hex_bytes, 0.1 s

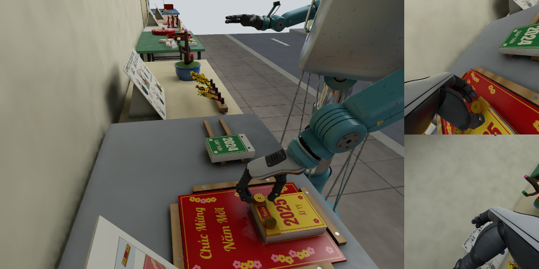R 165 119 1139, -60 -3 -80, -80 -1 60, 96, tips 15 -12 123, 21 106 124, 4 106 125. L 134 402 367, 0 100 0, 100 0 -6, 35, tips 15 -22 124, 24 -72 125, 6 -72 125. Base. Camera 459, 0 54 84, 100 0 0

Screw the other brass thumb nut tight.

8008008008008008000008008008008008008008008008008008008008007FC6F6A11800800800800800800800800800800800800
